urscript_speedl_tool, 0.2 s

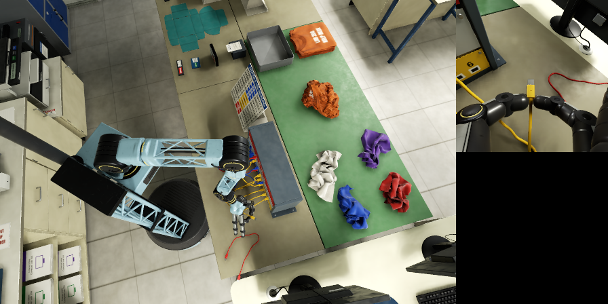R 57 1575 201, 56 71 -43, -49 -14 -86, 6, tips 0 -17 158, 30 125 157, 0 12 161, -30 126 155. Camera 1659, -5 93 37, 100 5 0

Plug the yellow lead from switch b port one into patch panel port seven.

speedl(in_tool([0.033, -0.040, -0.089, 0.43, 0.05, -0.37]), a=5)
rq_move(255)
set_thumb([0.000, 0.000, 0.000])
set_index([0.000, 0.000, 0.000])
set_middle([0.000, 0.000, 0.000])
set_ring([0.000, 0.000, 0.000])
